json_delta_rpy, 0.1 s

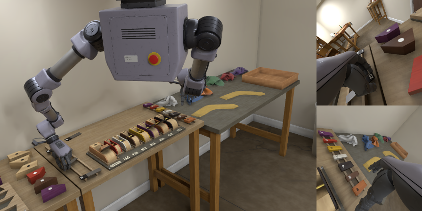R 628 -9 1017, -6 4 -100, 99 -11 -6, 96, tips 15 -12 123, 26 105 124, 5 106 125, -16 106 122, -40 102 103. L 8 517 873, 0 0 -100, 34 94 0, 31, tips 15 -24 124, 22 -69 125, 5 -71 126, -11 -40 65, -27 -38 58. Base. Camera -1018 -349 1698, 88 28 -39, 28 -96 -6

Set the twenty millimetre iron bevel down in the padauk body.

{"left": {"position": {"x": 2.7, "y": -0.8, "z": 0.2}, "grip": 0.33}}
